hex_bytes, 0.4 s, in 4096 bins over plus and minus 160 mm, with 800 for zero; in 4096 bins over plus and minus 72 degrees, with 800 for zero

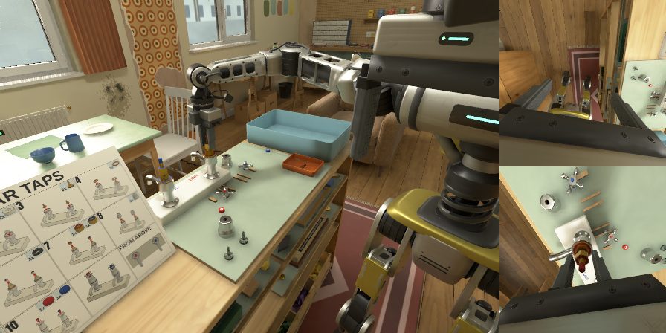R -146 344 753, 0 100 0, 69 0 -72, 32. L 151 123 201, 0 100 0, -63 0 78, 110. Base. Camera 513, -2 50 87, 100 4 0

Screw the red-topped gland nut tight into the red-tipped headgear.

8068058047FE7FF4E9B4A800800800800800800000800800800
